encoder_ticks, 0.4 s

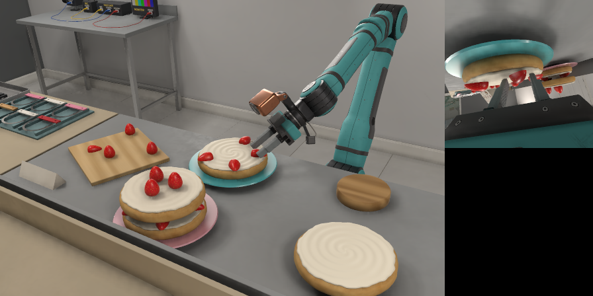R joints 18 -35 140 -53 39 70, 390 -228 74, 45 -68 -57, 84 55 0, 44. Camera 1494 57 699, -83 -30 -48, -31 95 -5
2257,1654,3642,1445,2495,2848,44

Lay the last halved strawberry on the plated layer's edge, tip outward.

2305,1660,3607,1496,2495,2774,44
